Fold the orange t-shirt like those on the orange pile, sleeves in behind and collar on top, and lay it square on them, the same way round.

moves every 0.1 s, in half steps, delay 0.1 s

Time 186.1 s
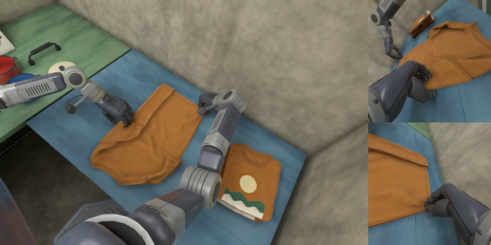C557 R541684382500600501458499591000t515546624i522551626m503553626r487547621l472549610e525636288 L455685363507600498404507527035t515477624i520426625m504428626r487427622l473425610e358639341

Li501499500
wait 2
Li500501500
Lt500504501
hold
Lt500503501i500501501
Lt500498501i500504501m500505500r500506500l500503500
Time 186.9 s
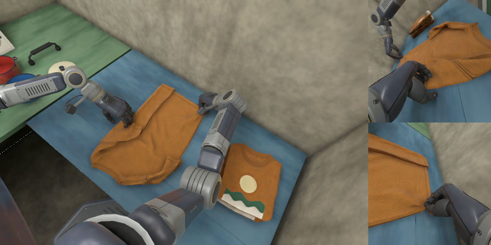C557 R541684382500600501458499591000t515546624i522551626m503553626r487547621l472549610e525636288 L455685363507600498404507527039t515480624i521426625m504427625r487426622l473425610e358639341

Lt500496500i500505500
Lt500495500i500507499m500505500r500506500l500503500
Lt500495500i500507500m500505500r500506500l500504500
Lt500495500i500505500m500505500r500506500
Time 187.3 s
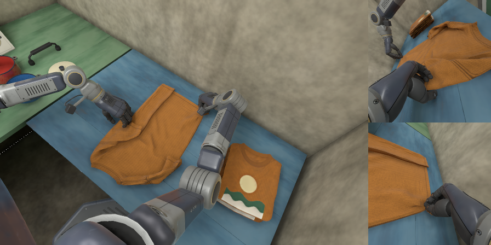C557 R541684382500600501458499591000t515546624i522551626m503553626r487547621l472549610e525636288 L455685363507600498404507527032t515479625i521431625m504432625r487432622l473428610e358639341

Lt500494500i500505500m500505500r500506500l500504500
Lt500493500i500506500m500505500r500506500l500505500
Lt500493500i500506500m500505500r500506500l500506500
Lt500492500i500506500m500505500r500506500l500506499
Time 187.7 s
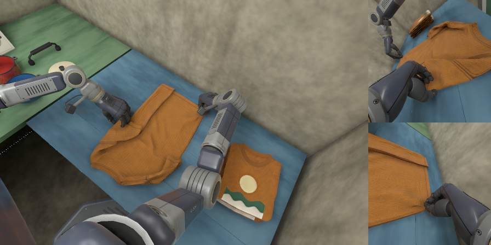C557 R541684382500600501458499591000t515546624i522551626m503553626r487547621l472549610e525636288 L454685363506600498404507527022t515475625i521439626m504439626r487440622l473433610e358639342

Lt500492500i500506500m500506500r500506500l500506499
Lt500491499i500506500m500506500r500506500l500506500
Lt500491499i500507500m500506500r500506499
Lt500491499i500507499m500506500r500506499l500504500
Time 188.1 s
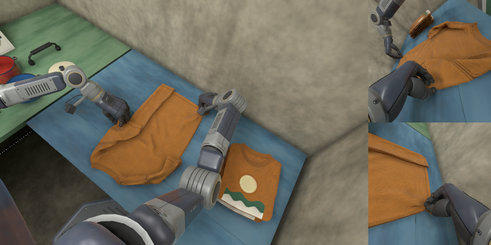C557 R541684382500600501458499591000t515546624i522551626m503553626r487547621l472549610e525636288 L455685363506600498404507527008t515468625i521446626m504445626r487448622l473441609e358639342

Lt500493499i500507498m500506499l500506500
Lt500493499m500506499
Lt500493500l500505500
Lt501489497i499505498m500502499l500505500
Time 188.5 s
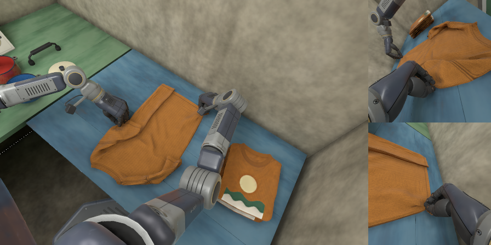C557 R541684382500600501458499591000t515546624i522551626m503553626r487547621l472549610e526636288 L455685363507600498404507527000t515464625i522450625m504451626r487453621l472447609e358639341

Lt503475490i498513495m501506496
Lt505463481i497519491m501510494
Lt505463480i497521490m501511494
Lt505465481
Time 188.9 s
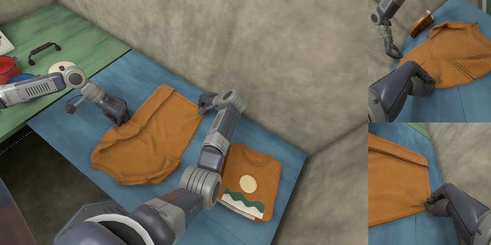C557 R541684382500600501458499591000t515546624i522551626m503553626r487547621l472549610e526636288 L455685363507600498404507527000t515460624i522453625m504451625r487453621l472451610e358639341

hold
Lt506468483
hold
hold
Lt507468483m503511495
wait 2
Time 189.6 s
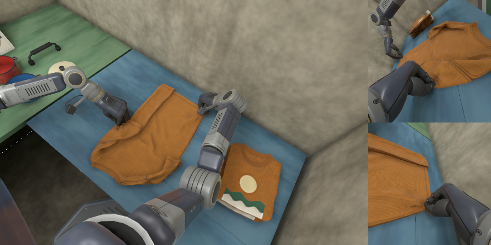C557 R541684382500600501458499591000t515546624i522551626m503553626r487547621l472549610e525636288 L455685363507600498404507527000t513457623i521455624m503451625r487453621l472451609e358639341

Lm502512494
hold
hold
hold
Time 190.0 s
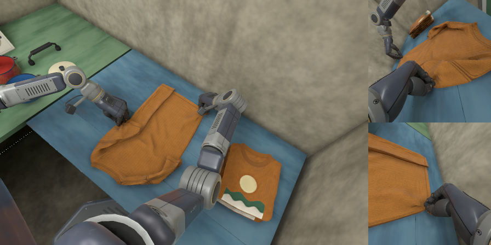C557 R541684382500600501458499591000t515546624i522551626m503553626r487547621l472549610e525636288 L455685363507600498404507527000t512456623i521455624m502451626r487453621l472451609e358639341

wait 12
L501488494501504502500
L500472490500510503500
L500464487500512503500t507469483
L502464486501510502500e500478526
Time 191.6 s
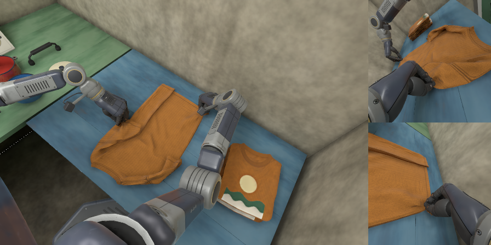C557 R541684382500600501458499591000t515546624i522551626m503553626r487547621l472549610e525636288 L455681362506600498405506531000t512455623i521455624m502451626r487453621l472451609e358638343

L504468482501512502500
L504470482502514503500
L507472479502514503500
L509474475500514503500
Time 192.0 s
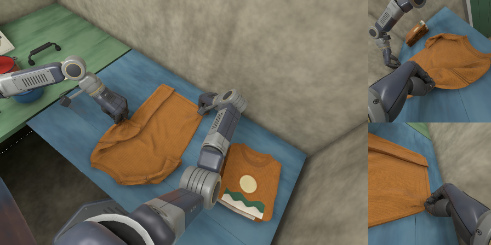C557 R541684382500600501458499591000t515546624i522551626m503553626r487547621l472549610e526636288 L455674359504600499408504539000t512455623i521455624m501450626r487453621l472451609e358634348

L510478474500514503500
L511482471501516502500
L511484471501516502500
L511486471501514502500
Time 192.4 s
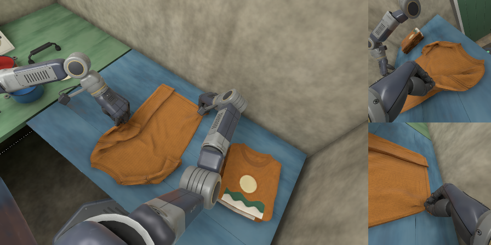C557 R541684382500600501458499591000t515546624i522551626m503553626r487547621l472549610e526636288 L458669353502600499413502549000t512455623i521455624m501450626r487453621l472451609e362631353

L512490470501514502500
L514492469501514502500
L515492468500514500500
L515494468500514500500
